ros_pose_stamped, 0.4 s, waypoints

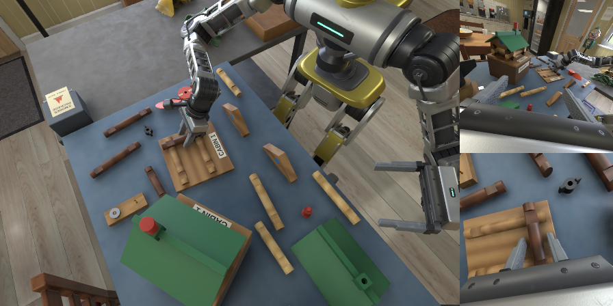R 478 -200 28, 43 -17 -89, -35 -94 1, 42. L 335 321 242, 57 -79 -23, -82 -58 -1, 110. Base. Camera 673 261 771, -31 -37 -88, -72 69 -4
right_pose: {position: {x: 0.4780, y: -0.1995, z: 0.0281}, orientation: {x: 0.955, y: -0.174, z: 0.235, w: 0.046}}
right_gripper: {position: 0.0420}
left_pose: {position: {x: 0.3355, y: 0.3205, z: 0.2420}, orientation: {x: 0.695, y: -0.364, z: 0.554, w: 0.280}}
left_gripper: {position: 0.1100}
base: {forward: 0.0000, left: 0.0000, turn_left: 0.000}

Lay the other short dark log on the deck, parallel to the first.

right_pose: {position: {x: 0.4772, y: -0.1988, z: 0.0326}, orientation: {x: 0.959, y: -0.149, z: 0.239, w: 0.041}}
left_pose: {position: {x: 0.3354, y: 0.3205, z: 0.2422}, orientation: {x: 0.695, y: -0.364, z: 0.554, w: 0.280}}
base: {forward: -0.0002, left: 0.0000, turn_left: 0.000}
